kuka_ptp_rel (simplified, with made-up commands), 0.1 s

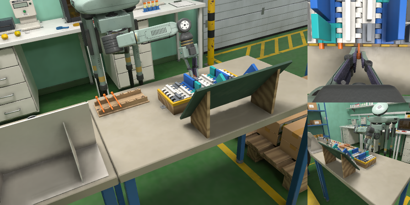R joints 25 108 -81 99 -90 90 -106, 752 227 902, 34 0 -94, 1 -100 0, 11. Torso joints 551. Base. Camera 1792 -378 1462, -81 29 -51, 39 91 -10

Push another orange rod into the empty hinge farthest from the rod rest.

PTP_REL {A1 -0.06, A2 0.03, A3 0.00, A4 -0.09, A5 0.02, A6 0.02, A7 -0.03}
GRIP(23.7)
